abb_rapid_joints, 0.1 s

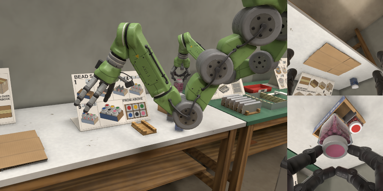R joints 4 21 27 73 114 132 84, 634 -307 237, 24 -32 -92, 80 60 0, 36, tips 19 -25 147, 18 27 146, -18 6 141, -18 -6 141. L joints 37 38 -28 135 107 165 2, 479 486 301, 39 25 -89, -41 91 8, 126, tips 18 74 147, 18 -74 147, -18 -74 147, -18 74 147. Torso joints 847. Base. Camera -175 1023 594, 60 -74 -30, -76 -64 7
T_ROB_R: MoveAbsJ [3.7,21.2,27.1,73.1,113.6,132.0,84.1], vmax, fine, tool0;
T_ROB_R: g_MoveTo 36.0;
T_ROB_R: Set_thumb [18.6,-25.4,146.7];
T_ROB_R: Set_index [18.4,26.6,146.4];
T_ROB_R: Set_middle [-18.4,6.2,140.9];
T_ROB_R: Set_ring [-18.4,-6.3,140.6];
T_ROB_L: MoveAbsJ [37.1,38.5,-27.7,135.2,106.6,165.4,2.0], vmax, fine, tool0;
T_ROB_L: g_MoveTo 126.1;
T_ROB_L: Set_thumb [18.4,74.0,146.6];
T_ROB_L: Set_index [18.4,-74.1,146.5];
T_ROB_L: Set_middle [-18.4,-74.1,146.5];
T_ROB_L: Set_ring [-18.4,74.1,146.5];
Set_torso [847.5];
Set_base [0.0,0.0,0.0];

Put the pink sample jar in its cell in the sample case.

T_ROB_R: MoveAbsJ [3.7,19.8,23.8,74.5,117.3,126.7,88.6], vmax, fine, tool0;
T_ROB_R: g_MoveTo 21.2;
T_ROB_R: Set_thumb [18.6,-6.8,140.8];
T_ROB_R: Set_index [18.4,0.7,137.5];
T_ROB_R: Set_middle [-18.4,1.5,138.9];
T_ROB_R: Set_ring [-18.4,-2.5,138.8];
T_ROB_L: MoveAbsJ [37.3,38.5,-27.9,135.4,106.5,165.7,1.7], vmax, fine, tool0;
Set_base [0.1,0.1,0.0];
